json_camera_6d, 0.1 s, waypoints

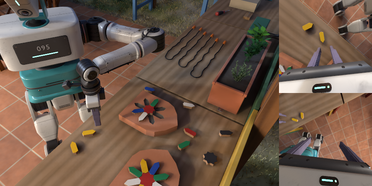R -539 -18 674, -1 72 70, -92 26 -29, 128. L -177 107 910, -1 71 70, -21 -69 69, 40. Base. Camera 1620, 1 -72 -70
{"right": {"position": [-0.539, -0.018, 0.674], "rotation": [0.390, 0.646, -0.657, -0.921, 0.262, -0.288], "gripper": 0.128}, "left": {"position": [-0.177, 0.107, 0.910], "rotation": [-0.978, 0.139, -0.155, -0.208, -0.689, 0.694], "gripper": 0.040}, "base": [0.000, 0.000, 0.000]}

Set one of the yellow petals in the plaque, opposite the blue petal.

{"right": {"position": [-0.538, -0.018, 0.673], "rotation": [0.390, 0.646, -0.656, -0.921, 0.263, -0.287], "gripper": 0.128}, "left": {"position": [-0.207, 0.127, 0.910], "rotation": [-0.982, 0.120, -0.144, -0.187, -0.688, 0.702], "gripper": 0.040}, "base": [0.000, 0.000, 0.000]}
